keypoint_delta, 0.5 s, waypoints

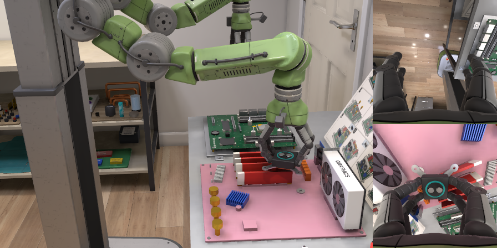R 216 509 934, 2 100 0, -93 1 38, 48, tips 18 -31 146, 18 33 146, -18 33 146, -18 -31 146. L 174 420 1533, 0 100 0, 6 0 -100, 126, tips 18 74 147, 18 -74 147, -18 -74 147, -18 74 147. Base. Camera 588, -2 41 91, 100 4 0

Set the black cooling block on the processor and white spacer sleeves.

R498495629469500483535498519t500517495i500474492m500474492r500524493 L500500500 B500500500
